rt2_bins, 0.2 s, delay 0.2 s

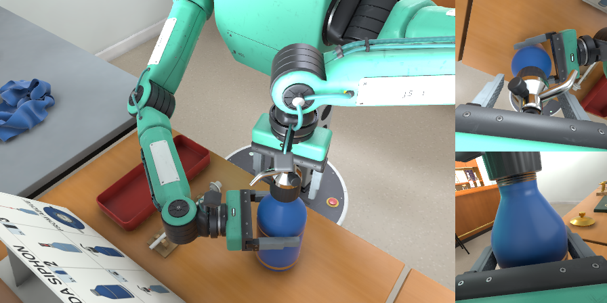R 452 318 129, -67 74 0, 74 67 0, 91. L 462 307 239, 0 1 -100, 29 -96 -1, 84. Camera 814 512 722, -50 -49 -71, -67 74 -3

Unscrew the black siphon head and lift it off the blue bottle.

0 128 128 128 128 128 128 65 128 128 128 128 129 128 159
